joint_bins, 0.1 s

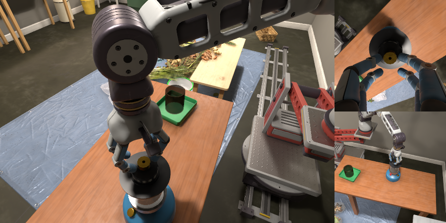R joints 50 47 56 -1 76 -13, 757 -551 976, -1 0 -100, 79 -61 0, 34, tips 18 -25 147, 18 25 147, -18 24 146, -18 -24 146. Torso joints 339. Camera 956 -406 1337, -67 -28 -69, -40 92 1

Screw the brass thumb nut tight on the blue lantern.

128 130 125 129 128 83 68 128 128 128 128 128 128 128 128 128 128 128 128 128
